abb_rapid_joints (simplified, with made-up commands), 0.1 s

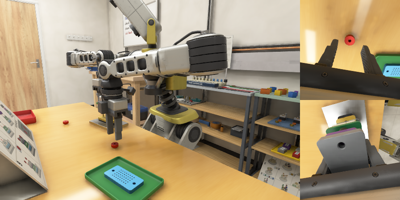R joints 93 17 -87 124 94 -91 1, 273 -9 92, 0 0 -100, -96 -29 0, 53. L joints 99 61 -105 130 -90 82 74, 331 215 52, 0 0 -100, -9 100 0, 48. Torso joints 305. Base. Camera 530 752 290, -52 -82 -22, -84 54 0
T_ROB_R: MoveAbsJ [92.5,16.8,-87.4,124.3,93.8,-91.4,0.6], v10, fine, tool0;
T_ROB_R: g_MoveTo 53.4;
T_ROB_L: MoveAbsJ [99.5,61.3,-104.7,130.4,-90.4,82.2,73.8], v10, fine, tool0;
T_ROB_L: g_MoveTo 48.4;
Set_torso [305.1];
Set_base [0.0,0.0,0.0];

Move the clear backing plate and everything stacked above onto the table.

T_ROB_R: MoveAbsJ [96.9,16.8,-82.8,122.9,100.5,-94.1,0.0], v300, fine, tool0;
T_ROB_R: g_MoveTo 43.4;
T_ROB_L: MoveAbsJ [102.0,62.9,-102.8,130.1,-87.0,85.0,62.2], v150, fine, tool0;
Set_base [0.1,0.0,0.0];
